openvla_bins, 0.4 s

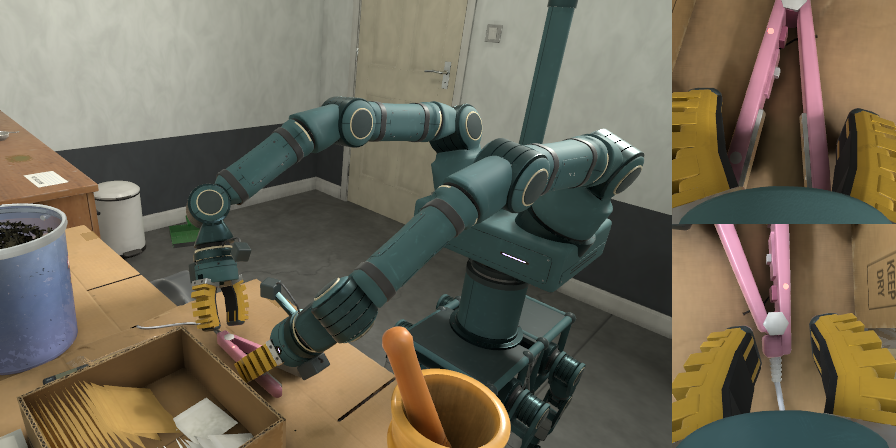R -189 162 784, 17 98 -13, -60 -1 -80, 34. L -109 212 738, -62 50 60, 61 -19 77, 65. Camera 520, 6 -91 -40

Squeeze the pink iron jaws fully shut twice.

128 128 128 128 128 128 94 128 128 128 128 128 128 107
